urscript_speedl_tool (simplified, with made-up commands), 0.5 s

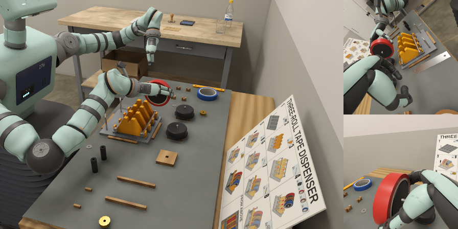R -31 463 865, 24 63 73, 97 -12 -22, 81, tips 12 -11 102, 18 96 100, 3 94 102. L -73 448 1091, 0 100 0, -7 0 100, 9, tips 14 -24 90, 15 -54 92, 5 -37 63. Base. Camera 621, 3 54 84, 100 -5 0

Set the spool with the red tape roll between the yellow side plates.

right: speedl(in_tool([0.015, -0.125, -0.006, 0.00, 0.01, -0.01]), a=5)
right: rq_move(4)
right: set_thumb([0.000, 0.000, 0.000])
right: set_index([0.000, 0.000, 0.000])
right: set_middle([0.000, 0.000, 0.000])
left: speedl(in_tool([0.000, 0.000, 0.000, 0.00, 0.00, 0.00]), a=5)
left: rq_move(227)
left: set_thumb([0.000, 0.000, 0.000])
left: set_index([0.000, 0.000, 0.000])
left: set_middle([0.000, 0.000, 0.000])
set_base([0.000, 0.000, 0.000])
